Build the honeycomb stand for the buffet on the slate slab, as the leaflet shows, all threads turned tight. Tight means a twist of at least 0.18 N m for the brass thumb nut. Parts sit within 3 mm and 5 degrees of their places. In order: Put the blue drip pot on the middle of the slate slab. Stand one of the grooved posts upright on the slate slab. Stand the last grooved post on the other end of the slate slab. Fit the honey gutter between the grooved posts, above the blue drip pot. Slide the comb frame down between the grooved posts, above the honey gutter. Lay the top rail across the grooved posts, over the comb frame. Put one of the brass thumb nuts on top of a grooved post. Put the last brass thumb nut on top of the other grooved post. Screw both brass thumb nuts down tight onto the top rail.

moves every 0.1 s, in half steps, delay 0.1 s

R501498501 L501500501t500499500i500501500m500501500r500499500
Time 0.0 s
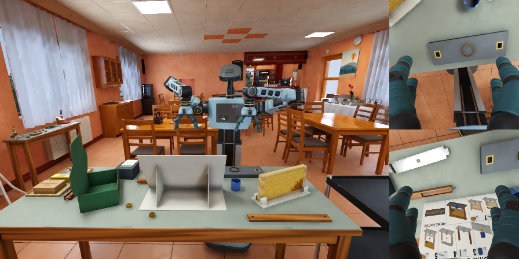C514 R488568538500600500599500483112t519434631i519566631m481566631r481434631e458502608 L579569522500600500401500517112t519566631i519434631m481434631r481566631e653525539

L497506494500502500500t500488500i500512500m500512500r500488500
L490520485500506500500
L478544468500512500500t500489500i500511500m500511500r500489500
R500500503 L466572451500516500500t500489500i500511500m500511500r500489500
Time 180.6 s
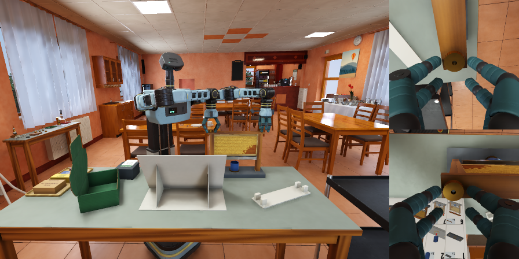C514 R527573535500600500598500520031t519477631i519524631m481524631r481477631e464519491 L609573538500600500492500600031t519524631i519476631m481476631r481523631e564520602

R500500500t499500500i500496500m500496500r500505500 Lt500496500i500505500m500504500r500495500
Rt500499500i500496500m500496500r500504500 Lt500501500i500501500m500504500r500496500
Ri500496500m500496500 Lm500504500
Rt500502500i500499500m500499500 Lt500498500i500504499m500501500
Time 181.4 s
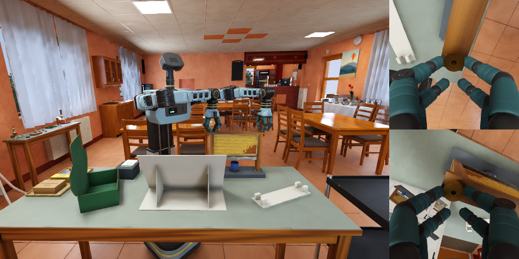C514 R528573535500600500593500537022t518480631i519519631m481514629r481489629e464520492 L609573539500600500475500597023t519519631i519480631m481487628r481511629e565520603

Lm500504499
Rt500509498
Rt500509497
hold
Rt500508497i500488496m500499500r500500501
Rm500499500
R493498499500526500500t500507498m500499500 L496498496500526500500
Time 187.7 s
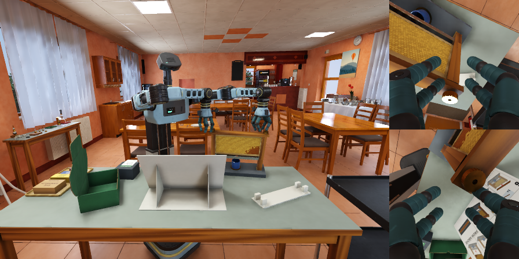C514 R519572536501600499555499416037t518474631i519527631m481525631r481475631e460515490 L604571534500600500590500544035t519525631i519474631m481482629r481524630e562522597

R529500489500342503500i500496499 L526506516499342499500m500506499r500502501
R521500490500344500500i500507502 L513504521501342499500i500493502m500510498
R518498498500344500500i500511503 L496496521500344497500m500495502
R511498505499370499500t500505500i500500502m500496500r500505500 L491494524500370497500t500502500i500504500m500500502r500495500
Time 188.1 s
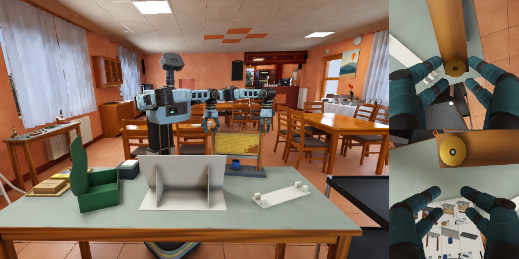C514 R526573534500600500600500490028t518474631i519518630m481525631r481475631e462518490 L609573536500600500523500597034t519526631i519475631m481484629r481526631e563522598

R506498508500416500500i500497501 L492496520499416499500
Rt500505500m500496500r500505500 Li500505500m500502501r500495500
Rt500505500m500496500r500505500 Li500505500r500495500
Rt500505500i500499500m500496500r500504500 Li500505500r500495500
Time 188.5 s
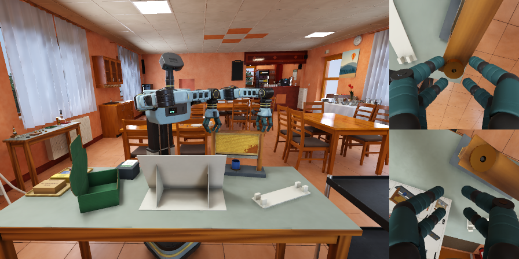C514 R528573535500600500593500537021t518480631i519518631m481521631r481480631e464520492 L609573539500600499476501597032t519528631i519480631m481483631r481520631e565521603

R497500497i500499500m500496500 Lt500497500i500504499m500505499r500496499
Rt500502499i500497499r500503499 Lt500493499i500508497m500510497r500493497
Rt500505498i500491497m500493498r500508497 Lt500491498i500511496m500513495r500490496
Rt501500500i500500501m500499500r500501500 Li500510496
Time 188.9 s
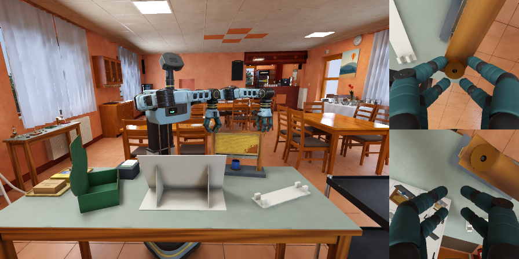C514 R528573534500600500593500537014t518484630i519515630m481517630r481485630e464520492 L609573539500600500476501597026t519525631i519483631m481491629r481513629e565521603

Rt500499501i500502501r500499501 Lt500496499i500506498m500502499r500498500
Lt500495499i500508497
Rm500501501 Lt500494499i500509497m500501500r500499500
Lt500493498i500510496m500502499r500497499
hold
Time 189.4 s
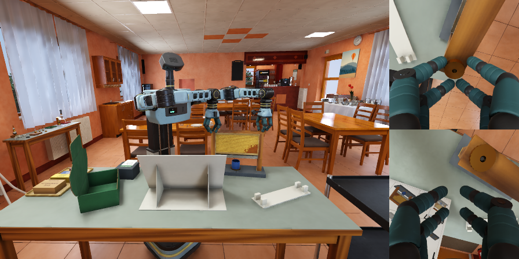C514 R528573534500600500593500537016t518484631i519516631m481517631r481484631e464520492 L609573539500600499476501597026t519525631i519482631m481494627r481510628e565521603

Lr500498499
Li500511496
Rt500494500i500506500m500505500r500494500 Lr500499499
Rt500486500i500514500m500513500r500486500 Lt500496499i500505498m500495501r500504501
R497498500 L496496502t500502500i500496500m500484503r500514503
Lt500505501i500489501m500477504r500520504
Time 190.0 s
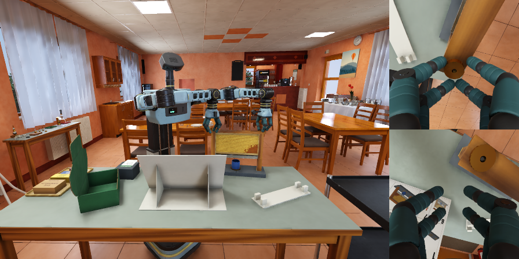C514 R528573534500600500593500537033t518475631i519524631m481524631r481476631e464520492 L609573539500600499476501597026t519525630i519482630m481493628r481510628e565521603

Lt500506501i500488501m500480503r500517503
Lr500511501
Rm500501500
Li500498500
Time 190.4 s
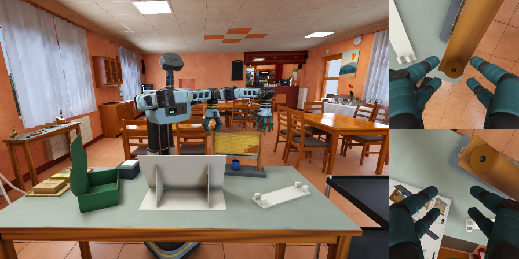C514 R528573535500600500593500537044t518470631i519530631m481529631r481470631e464520492 L609573539500600499476501597043t519530631i519471631m481472631r481529631e565521603

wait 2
R496498502
hold
R497496500 L496494502
L496486502
R497496500 L496474502
L496464502
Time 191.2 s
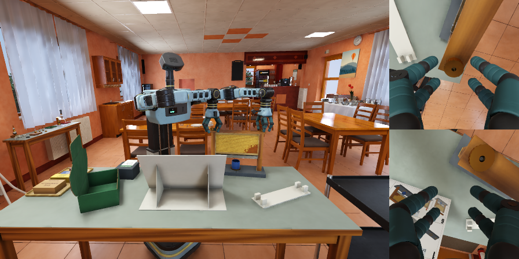C514 R528573535500600500593500537044t518470631i519530631m481530631r481470631e464520492 L609572539500600499476501597044t519530631i519470631m481471631r481530631e565521603

R496496502 L496460502
R496486499 L494462500
R496476499 L494466500
R497466500
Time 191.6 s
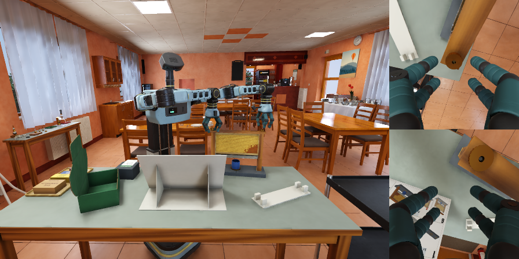C514 R528571534500600500593500537044t518470631i519530631m481530631r481470631e464519492 L609566539500600499476501597044t519530631i519470631m481471631r481530631e564518603

R496460502 L496488502
R496462502
R497468500
R497478500
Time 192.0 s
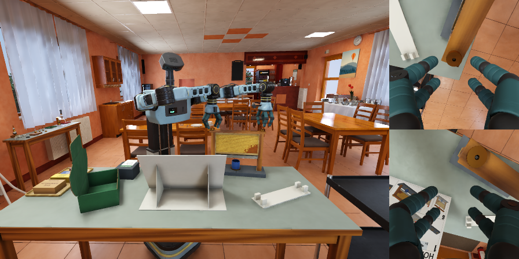C514 R528565534500600500593500537044t518470631i519530631m481530631r481470631e464517492 L609564539500600499476501597044t519530631i519470631m481471631r481530631e564517602

hold
hold
hold
hold
R497512500t500502499i500497499m500497499r500503499 L494510503t500497499i500504499m500503499r500496499
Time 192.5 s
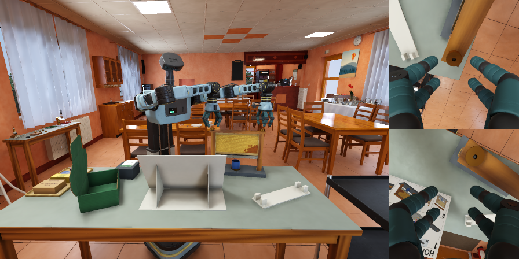C514 R528563534500600500593500537044t518470631i519530631m481530631r481470631e464516493 L609564539500600499476501597044t519530631i519470631m481471631r481530631e564517602

R496526502t500506499i500491499m500491499r500509499 L494522503t500494498i500509498m500509498r500491498
R496536502t500502500i500498500m500497500r500502500 L496532502503500500500t500498500i500503500m500503500r500497500
R497540500t500505500i500493499m500493499r500507499 L496536502t500496500i500507499m500507499r500493499
R497536500t500500501i500501501m500502501r500498501 L496534502t500500501i500498501m500498501r500502501
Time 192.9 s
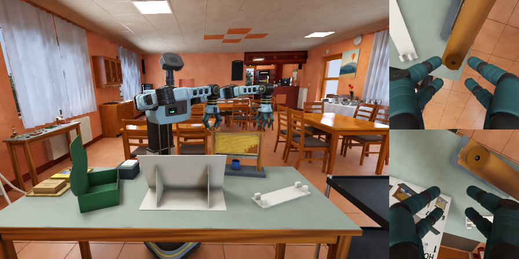C514 R528568535500600500593500537036t518473631i519525631m481525631r481475631e464517492 L608568539500600500476500597035t519527630i519475630m481476630r481525630e564518603

R496532499 L496530502
R496522502i500503501
Rm500502500 Lt500501500
R497502500 L496502502
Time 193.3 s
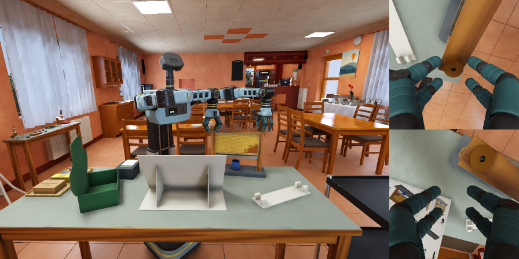C514 R528573535500600500593500537036t518474631i519526631m481526631r481474631e464520492 L609572539500600501476499597036t519526631i519474631m481474631r481526631e565521603

hold
Rt500506500i500495500m500495500r500506500 Lt500494500i500505500m500505500r500495500
Lt500490500
Rt500506500i500494500m500495500 Lt500495500i500505500r500495500
Rt500506500i500494500m500495500r500506500 Lt500495500i500505500m500505500r500495500
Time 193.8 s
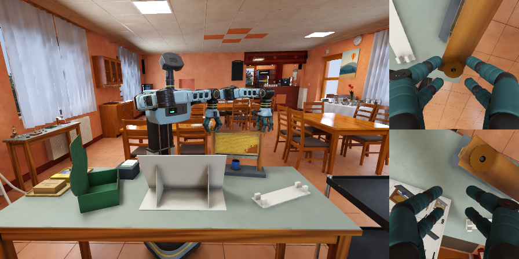C514 R528573534500600500593500537028t518479632i519523631m481523631r481478631e464520492 L609573539500600501476499597026t519520631i519477631m481478631r481522631e565521603

R496500502i500495500m500495500r500505500 Li500505500m500505500r500495500
Rt500503499i500496499m500496499r500504499 Lt500499500i500502500m500501500r500498500
Rt500506498i500491497m500491497r500509497 Lt500496499i500507498m500506498r500493498
Rt501500500i500499500m500498500r500501500 Lt500494498i500510497m500508497r500491497
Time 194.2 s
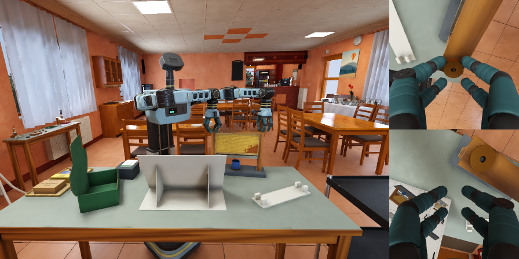C514 R528573535500600500593500537018t518483631i519518631m481518631r481482631e464520492 L609573539500600501476499597020t519518631i519481631m481482631r481518631e565521603

Lt500496499i500506498m500504499r500495498
Lt500496499m500502500
Rt500499500
hold
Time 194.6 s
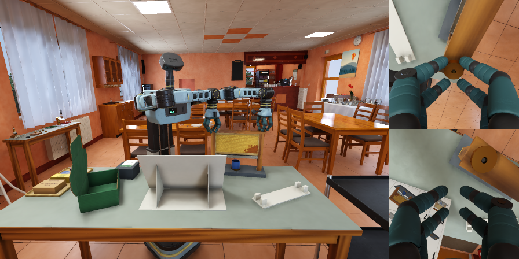C514 R528573535500600500593500537016t519484631i519516631m481516631r481484631e464520492 L608573539500600501476499597014t519514630i519484630m481487630r481512629e565521603

Lr500500501
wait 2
R497498500t500488500i500512500m500512500r500488500 Lt500499500i500502500
Rt500486500i500514500m500514500r500486500 Lt500501500i500500501r500500499
Lt500502500i500498500m500498500r500502499
L496498502t500504500i500496500m500495500r500505500
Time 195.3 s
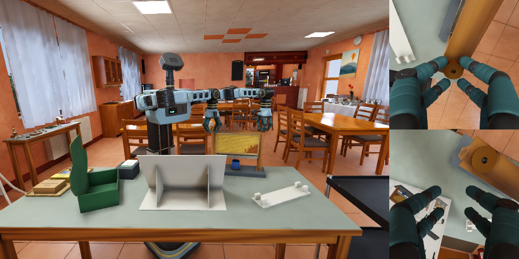C514 R528573535500600500593500537037t519473631i519526631m481526631r481474631e464520492 L608573539500600501476499597015t519515630i519483631m481487630r481512629e565521603

Lt500512500i500489500m500488501r500512501
Lt500514500i500484499m500486501r500514501
Lt500510500i500489500m500488501r500512501
Li500495500r500508501
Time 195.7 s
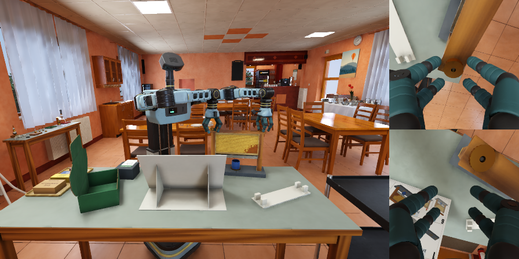C514 R528573535500600500593500537044t519470631i519530631m481530631r481470631e464520492 L609573539500600501476499597042t519529631i519470631m481474631r481525630e565521603

hold
Li500501500
hold
R497498500 Lr500501500
L496496502
R497496500
hold
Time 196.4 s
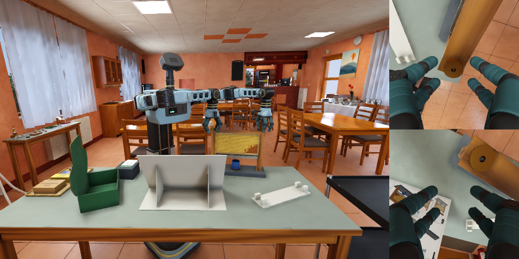C514 R528573535500600500593500537044t519470631i519530631m481530631r481470631e464520492 L608572539500600501476499597043t519529631i519470631m481471631r481530631e565521603

L496496502
hold
R497496500
R497490500 L496490502
R496480502 L496480502
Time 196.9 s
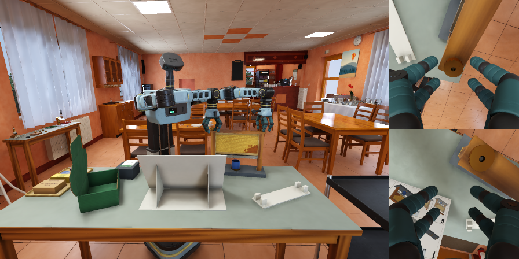C514 R528572535500600500593500537044t519470631i519530631m481530631r481470631e464520492 L609572539500600501476499597043t519529631i519470631m481471631r481530631e565521602

R496470502 L496470502
R496462502 L494462500
R497462500 L494460500
R496464499 L494462500
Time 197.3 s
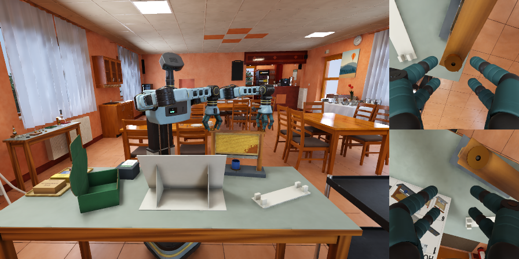C514 R528568535500600500593500537044t519470631i519530631m481530631r481470631e464518492 L609567539500600501476499597043t519529631i519470631m481471631r481530631e564519602

R496474499 L494472500
R497484500
L496492502
hold
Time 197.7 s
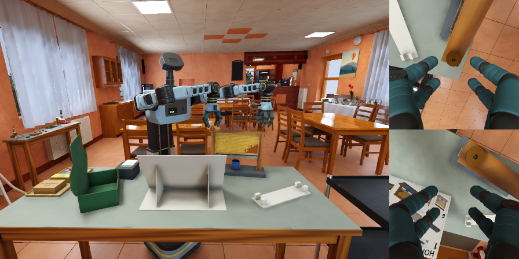C514 R528564535500600500593500537044t519470631i519530631m481530631r481470631e464516492 L608563539500600501476499597043t519529631i519470631m481471631r481530631e563517601

hold
R494512500t500504500i500496500m500496500r500503500 L497510503499500499500t500497500i500504500m500503500r500497500
R494526500499500499500i500495499m500495499r500506499 L497524503497500500500i500505499m500505499r500495499
R496536499i500497500m500497500r500503500 L497536503i500503500m500502500r500497500
R497540500t500503499i500495499m500495499r500506499e498512496 L496540502t500497500i500505500m500505500r500495500
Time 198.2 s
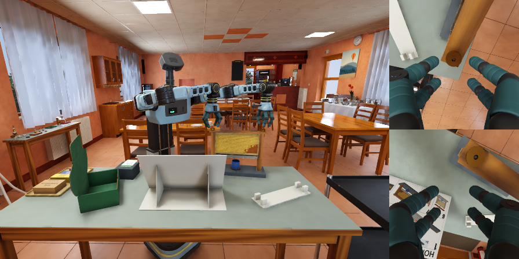C514 R527565535500600500593500537039t519472631i519528631m481528631r481472631e464517492 L609565539500600500476500597039t519527631i519472631m481473631r481528631e564518602

R497538500t499500500i500500501m500500501r500500501 L496538502t500501501i500499501m500499501r500501501
R496532502r500499500 L496532502t500500501i500499500r500501500
R496522502i500501500 L494520503m500498500
hold
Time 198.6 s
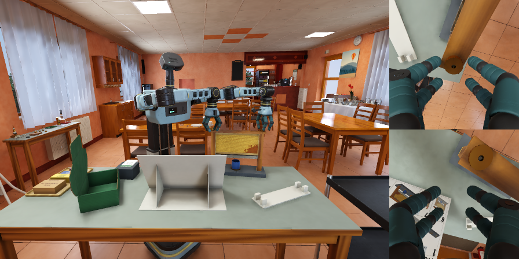C514 R528571534500600499593500537036t518474631i519526631m481526631r481475631e464519492 L609571539500600500476500597037t519527631i519474631m481474631r481526631e565520603

R497502500
Rt501500500
Rt501506500i500496500m500494499r500506500 Lt500494499i500505500m500506500r500495500
Rt500510500i500491500r500510500 Li500510500m500510500r500490500
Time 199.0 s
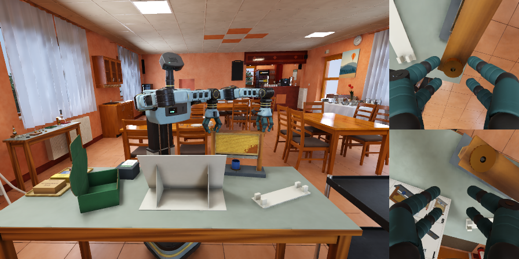C514 R528573535500600499593500537036t518473631i519526631m481527632r481473631e464519492 L609573540500600499476501597037t519526632i519473631m481473631r481527631e565521604

R497500500t500505500i500496500m500494499r500505500 Lt500494499m500506500
Rt500505500i500496500m500495500r500505500 Lt500495500i500504500m500505500r500496500
Ri500496500m500496500r500503500 Li500499500m500503500r500497500
Rm500496500 L496500502t500499500i500503499m500503499r500498499
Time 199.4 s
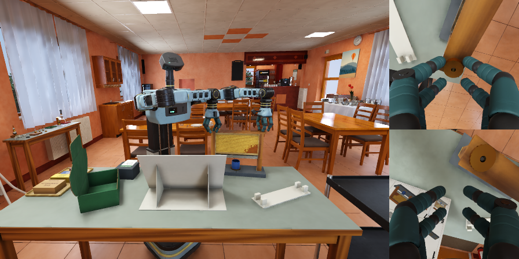C514 R528573534500600499593500537022t519482631i519520631m481520631r481481631e464519492 L609573539500600499476500597022t519519631i519481631m481481631r481518631e565521603

Rt500503499i500495499m500496499r500505499 Lt500498499i500508498m500507498r500493498
Rt500501500i500499500m500498500r500501500 Lt500495498i500512497m500509497r500490497
Lt500498499i500507498m500504499r500495499
L496498502t500498500i500505499m500502500
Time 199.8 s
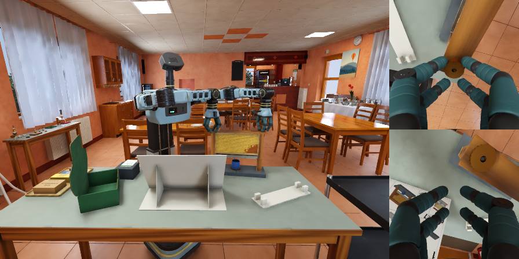C514 R528573534500600499593500537016t519484631i519516630m481516630r481484631e464519492 L609573539500600499476501597017t519517630i519484630m481488629r481511629e565521603

hold
Lt500497499
Li500505499m500501500r500499500
Lt500497499
Lr500500501
Rt500488500i500512500m500512500r500488500 Lt500499500i500502499m500499500r500501500
R497498500t500486500i500514500m500514500r500486500 Lt500501500i500499500m500499500
Ri500512500m500512500 Lt500502500i500498500m500497500r500503500
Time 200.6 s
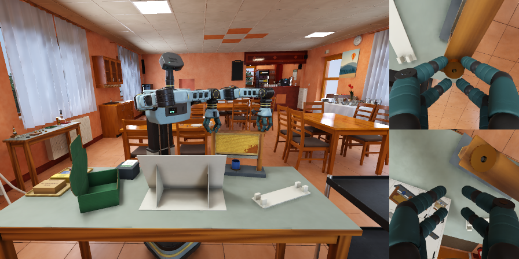C514 R528573534500600499593500537027t519478631i519521631m481521631r481479631e464519492 L608573539500600499476501597017t519517630i519483631m481489629r481511629e565521603

Lt500504500i500496500m500495500r500505500
L496498502t500511500i500489500m500487501r500513501
Li500486500m500485502r500515502
Lt500508501i500489500m500487502r500513502
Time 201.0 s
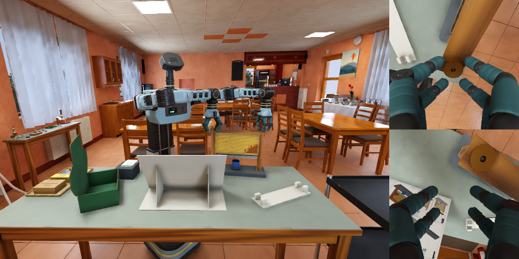C514 R528573534500600499593500537044t519470631i519530631m481530631r481470631e464519492 L609573539500600500476500597031t519524630i519477631m481481630r481518630e565521603

Li500495500m500492501r500509501
Li500499500
Li500501500m500498500
hold
L496496502m500499500
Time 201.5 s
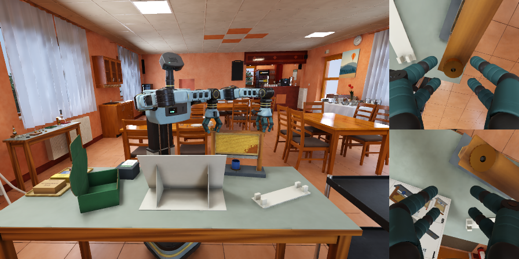C514 R528573534500600499593500537044t519470631i519530631m481530631r481470631e464519492 L609573539500600499476500597044t519530631i519470631m481471631r481530631e565521603

R496498502
R496496502
L496496502
R497496500
L496496502
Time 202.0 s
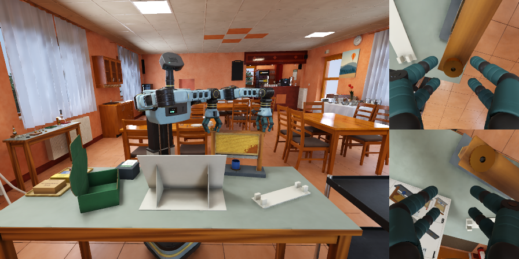C514 R527572535500600499593500537044t519470631i519530631m481530631r481470631e464519492 L609572539500600499476500597044t519530631i519470631m481470631r481530631e565521603

hold
R497492500 L496490502
R497482500 L496480502
R496470499 L494470500
R494462500 L494462500
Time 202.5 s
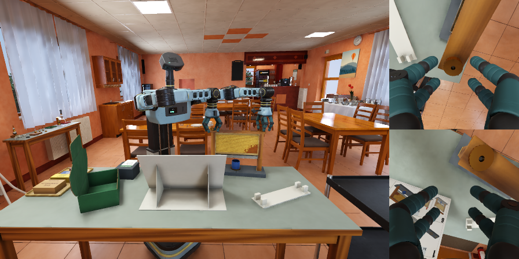C514 R528571535500600499593500537044t519470631i519530631m481530631r481470631e464519492 L609571540500600500476500597044t519530631i519470631m481470631r481530631e565520603

R494460500 L494460500
R497464500 L496462502
R497472500 L496472502
hold
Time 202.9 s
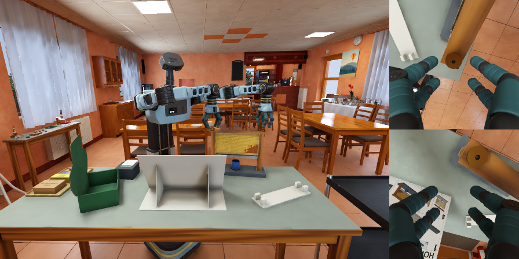C514 R527565534500600499593500537044t519470631i519530631m481530631r481470631e464516492 L609565539500600499476501597044t519530631i519470631m481470631r481530631e564518602

L496492502
hold
hold
hold
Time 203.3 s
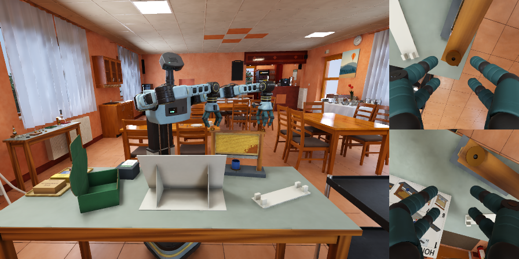C514 R528563534500600499593500537044t519470631i519530631m481530631r481470631e464515492 L609563539500600499476500597044t519530631i519470631m481470631r481530631e564517602

R497512500t500502500i500498500m500498500r500502500 L494512500t500497499i500503499m500503499r500497499
R497526500503500500500t500505499i500492499m500492499r500508499 L494526500t500494499i500508499m500509499r500491499
R497536500t500501500i500498500m500498500r500502500 L494536500501500499500t500498500i500502500m500503500r500497500
R497538500t500505499i500493499m500493499r500507499 L496540502t500495499i500507499m500507499r500493499
R497536500t500501500i500498500m500498500r500502500 L496538502t500501501i500499501m500498501r500502501
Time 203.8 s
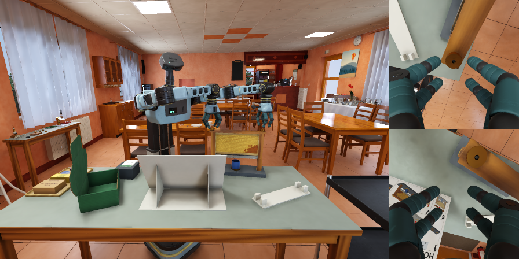C514 R528568535500600501593500537037t519473631i519526631m481526631r481474631e464518492 L608567539500600500476500597035t519526631i519474630m481475631r481525631e564519603

R496532502i500501501m500501501r500499501 L496532502
R496522502t500499501m500503501 L496520502
Lt500501500m500498500r500502500
Ri500501500r500499500
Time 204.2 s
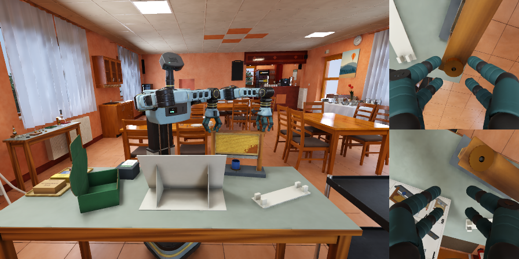C514 R528572535500600501593500537035t519474631i519525631m481525631r481474631e464520491 L608572539500600500476500597036t519526632i519474631m481474631r481526631e565521603

hold
Rt500506500i500494500m500494500r500506500 Lt500494500i500505500m500505500r500495500
Ri500495500
Rt500506500i500495500 L496500502i500506500m500505500r500495500
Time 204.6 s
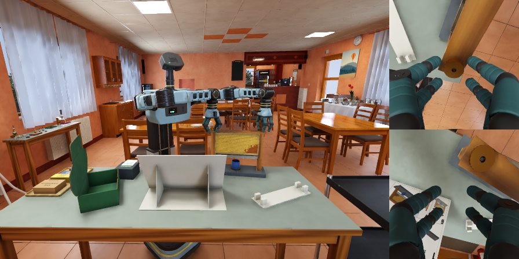C514 R528573535500600501593500537031t519476631i519524631m481524631r481476631e464520491 L609573539500600500476500597032t519524631i519476631m481475631r481525631e565521603

Rt500506500i500495500m500494500r500506500 Lt500494500i500506500m500505500r500495500
Rt500502499i500497499m500497499r500503499 Li500505500m500505500r500495500
Rt500505499i500492498m500492498r500508498 L496498502t500498499i500503499m500502499r500498499
R497500500t500502499i500497499m500497499r500503499 Lt500495498i500508498m500507498r500493498
